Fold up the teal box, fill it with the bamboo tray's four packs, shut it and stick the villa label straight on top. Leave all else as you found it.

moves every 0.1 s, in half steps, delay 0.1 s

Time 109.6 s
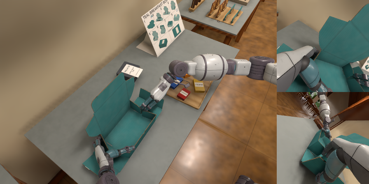C553 R515724402456590502447476419073t520507653i529600655m506601654e660683435 L474726345552542574585475454119t533539637i530351640m507348641e512662194

R474472460528500481500t503519499i500495500m500498500
R471474457523500482500t503509499i500503500m500502500
R467474451516498487500t503500500i500509500m500504500 L505516504
R468478449510500491500m500504500
R468482449503500497500t502501501i500505501
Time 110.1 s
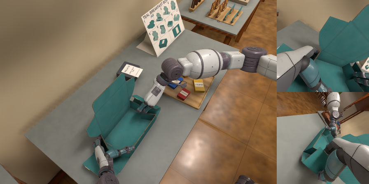C553 R510716395470593522445502416061t519515653i529594654m506599654e644671436 L474726345553542574585475454119t533538638i530351641m507349640e512662194

R466484448497500501500t503502501i500504501m500501501e459494484
R469490452492500503500t504501501i500504501m500502501e470502485
R472494459489500504500 Lt488493504
R483502475t504502500i500502500
R495502496494500504500t505503500
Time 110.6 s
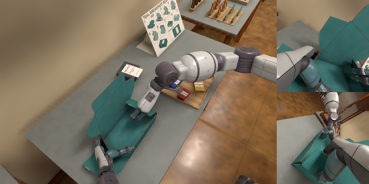C553 R502712383470593522445502416071t519511653i529602655m506603655e634669433 L474726345553542574585475454119t533537638i530351641m507349640e512662194

R509490519484500511500t505505500 Li500501500
R519480537474500519500t505506500
R526472551468500523500t504505500 Lt488494503m499502501
R527470553466502522500
R526470555465504520500 Lm499503501
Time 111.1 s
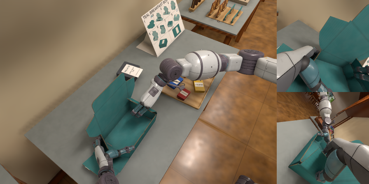C553 R504708387460591508446484417069t524513653i529603655m506603655e645675434 L474726345553542574585475454119t533538638i530352640m507349640e512662194

R525474552464506517500t500501500 Lt488493504
R525478552462510512500t499501500e562534498
R524484550462514507500t498499500 Lt488492504
R524486550462516503500t498498500 Li499502501
R524488545463516499500t498498500
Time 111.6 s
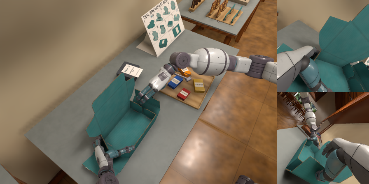C553 R511701398448584485445453431068t523515653i529603655m506603655e661683435 L474726345553542574585475454119t533538638i530352640m507349640e512662194

R523488547463516499500
R524492545462516497500t499502500m500498500 Lt488492504
R524498545463516495500t500505500i500497500m500495500e540518493
R523502547464516493500t500505500m500495500e537512496
R523512547465516489500t500504500i500496500m500495500
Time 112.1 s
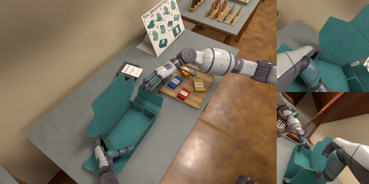C553 R517697408446577466436436458067t522515653i529603655m506601655e672690432 L474726345553542574585475453119t533537639i530352640m507349640e512662194

R521518546468516484500t500503500i500495500
R521526546469514480500t500499500i500500499m500499500
R520528548470514478500t500507499i500496499m500497499
R520532544472514479500t500501500i500498500m499500500
R517526540475514483500t500503500i500497500m500499500e523488508
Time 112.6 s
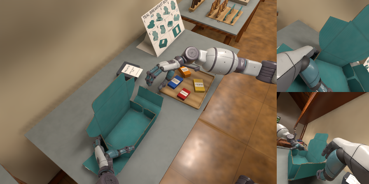C553 R524701419450572452423437486057t522519653i529598654m506596654e679690432 L474726345553542574585475453119t533537639i530352640m507349640e512662194

R510518526485508489500t500498500i501500500m500501500e515490506
hold
R498504499499500497500
hold
hold
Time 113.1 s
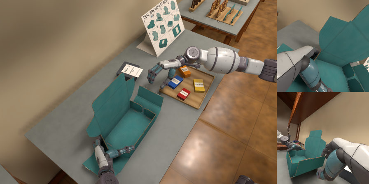C553 R527705424453570446418443498055t522520653i530596654m506596654e682689433 L474726345553542574585475453119t533537639i530352640m507349640e512662194

R497506501m500501500
R490524489t500497500i500503500m500503500
R482550477
R480574472
R479584473
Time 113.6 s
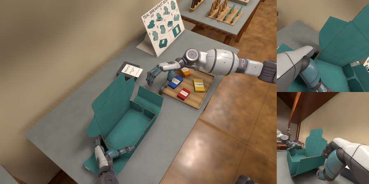C553 R525709422453570446418443498060t522518653i530598654m506598654e681691432 L474726345553542574585475453119t533537639i530352640m507349640e512662194

R475572463e479536473
R465552450e474524480
R460528441e471514487
R459512439i499500500e471508492
R466490444e476496500
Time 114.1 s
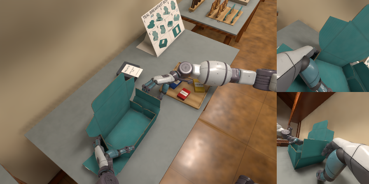C553 R518724411453570446418443498062t522517653i530600654m506599654e674699426 L474726345553542574585475453119t533537639i530352640m507349640e512662194

R469484452e478486510
R470470459i499495500e478476516 L504518506
R473460462503500499500e478474516 Lt488492504
R474462458507496505500i501501501e476482509
R473474451511492509500i502504501 L507516505
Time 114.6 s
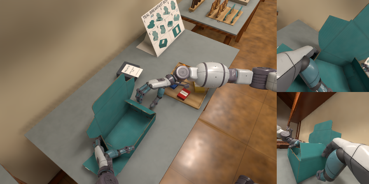C553 R511717401452570447418443499059t522517653i528594654m506599654e669696428 L474726345553542573585474453119t533538638i529353641m506350641e512662194

R475488452520486515500i502506501 Lt489491505
R481492463527484518500i502507501 L503514503t489494503
R488500467531482520500i503509501
R491502470532482521500i505511501 L507514509
R494506469532480521500i506513502e483514484 Lt491493504i501501501
